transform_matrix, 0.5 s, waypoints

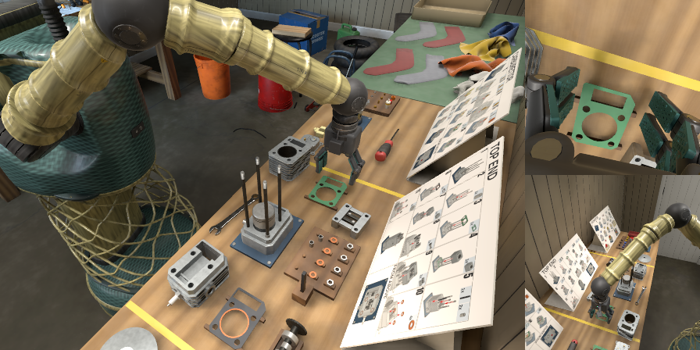R 821 40 44, 0 0 -100, 97 -24 0, 86. Base. Camera 877 -678 655, -27 70 -66, 94 33 -4
matrix: 0.240 0.971 0.000 0.821 0.971 -0.240 0.002 0.040 0.002 -0.001 -1.000 0.044; gripper: 0.086
base: 0.000 0.000 0.000

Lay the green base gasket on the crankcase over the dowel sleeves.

matrix: 0.240 0.971 0.002 0.821 0.971 -0.240 0.002 0.042 0.002 0.001 -1.000 0.018
